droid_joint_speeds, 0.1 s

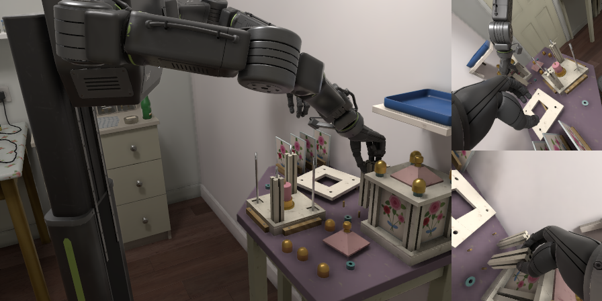R joints 81 8 -115 69 46 -41 51, 620 18 136, 16 -21 -96, 81 59 1, 18, tips 13 24 104, 20 54 105, 6 55 105, -8 34 51, -17 33 47. L joints 91 68 -112 109 106 -38 -37, 468 230 219, 0 0 -100, -42 91 0, 33, tips 13 -16 104, 20 -62 105, 5 -61 105, -9 -34 56, -18 -33 50. Torso joints 846. Base. Camera 352 -877 555, -8 92 -37, 100 6 -6

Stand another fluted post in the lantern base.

[0.51, 0.28, 0.10, 0.68, 0.43, -0.16, -0.35, 0.96, 0.000, 0.000, 0.000, 0.000, 0.000, 0.000, 0.000, 0.000, 0.000, 0.001, -0.001, -0.013, 0.000, 0.000, 0.000, 0.00, 0.00, 0.00, 0.00, 0.00, 0.00, 0.00, 0.60, 0.000, 0.000, 0.000, 0.000, 0.000, 0.000, 0.000, 0.000, 0.000, 0.000, 0.000, 0.000, 0.000, 0.000, 0.000, 0.000, 0.000, 0.000, 0.00]
